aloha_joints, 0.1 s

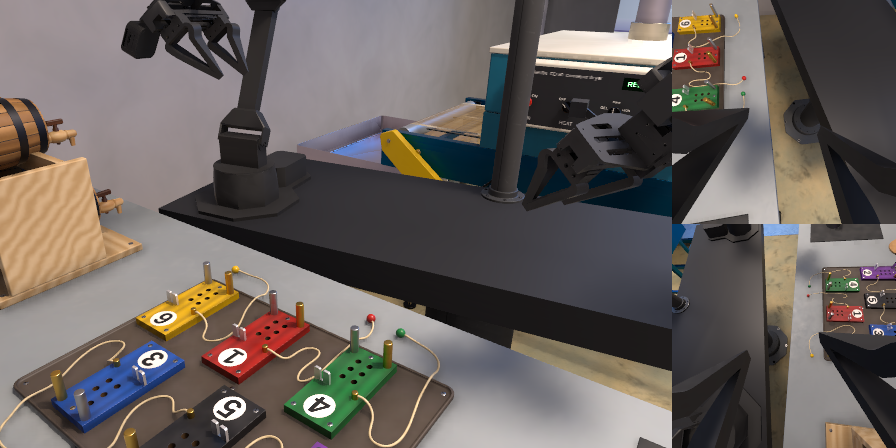R joints 3 -27 110 40 94 90, 271 -326 281, -2 64 -76, 99 11 7, 66. L joints 38 3 98 37 70 86, 312 128 181, -20 -57 -80, -87 49 -12, 66. Camera 884 157 394, -81 -41 -42, -45 89 0
[0.658, 0.058, 1.707, 0.653, 1.229, 1.497, 1.00, 0.059, -0.466, 1.916, 0.704, 1.646, 1.563, 1.00]

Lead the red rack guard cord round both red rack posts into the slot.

[0.658, 0.058, 1.707, 0.653, 1.229, 1.497, 1.00, 0.059, -0.466, 1.916, 0.704, 1.646, 1.563, 0.95]
